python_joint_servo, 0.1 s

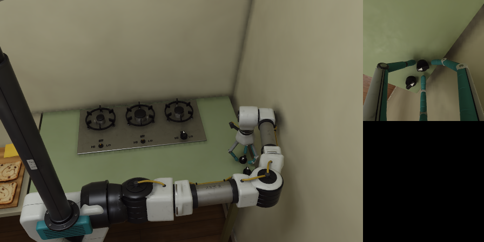R joints 74 97 -80 82 -94 79 -107, 375 -693 25, 1 -13 -99, 5 -99 13, 51, tips 0 -32 199, 28 16 199, -28 16 199. Torso joints 337. Base. Camera -443 -243 1227, 66 -12 -74, -15 -99 3
arm.servo_j([1.292, 1.692, -1.398, 1.425, -1.639, 1.378, -1.866])
arm.gripper.move(0.051)
arm.move_thumb(0.000, -0.032, 0.199)
arm.move_index(0.028, 0.016, 0.199)
arm.move_middle(-0.028, 0.016, 0.199)
torso.move(0.337)
base.move(0.000, 0.000, 0.000)

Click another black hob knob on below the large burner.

arm.servo_j([1.277, 1.673, -1.411, 1.393, -1.623, 1.368, -1.882])
arm.gripper.move(0.043)
arm.move_thumb(0.000, -0.027, 0.199)
arm.move_index(0.024, 0.014, 0.199)
arm.move_middle(-0.024, 0.014, 0.199)
